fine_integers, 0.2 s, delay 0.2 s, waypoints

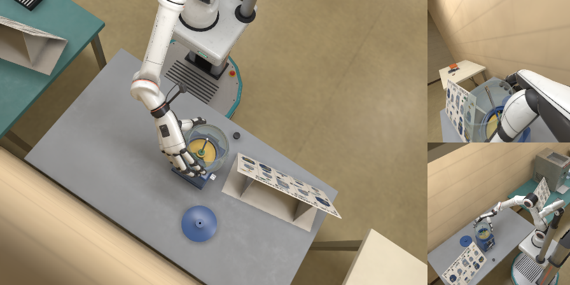R 552 325 1059, -34 65 -68, 87 50 5, 136, tips 22 -30 168, 31 154 174, 6 155 176, -17 149 173, -40 146 146. Base. Camera 903 396 2263, -31 -4 -95, -53 84 14
55166,32537,105937,-11808,-20821,-5693,13630,2232,-2981,16849,3135,15390,17437,635,15549,17554,-1743,14943,17319,-4002,14610,14633,0,0,0

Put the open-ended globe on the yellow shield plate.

55273,32368,104537,-11478,-20341,-5844,13630,2239,-162,17459,2938,13706,17932,533,14361,17750,-1744,14549,17418,-3999,14637,14672,3,23,8
